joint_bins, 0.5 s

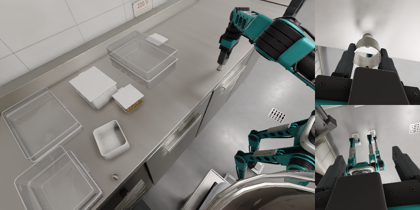R joints 132 33 -98 98 -53 100 -113, 380 -115 303, 0 0 -100, 0 -100 0, 94. L joints 107 0 -118 62 -61 74 -126, 528 -14 74, 0 0 -100, 0 -100 0, 47. Torso joints 206. Camera 311 676 589, 42 -40 -81, -72 -69 -4

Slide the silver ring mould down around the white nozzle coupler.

128 128 128 128 128 128 128 255 118 127 124 127 122 119 129 102 128
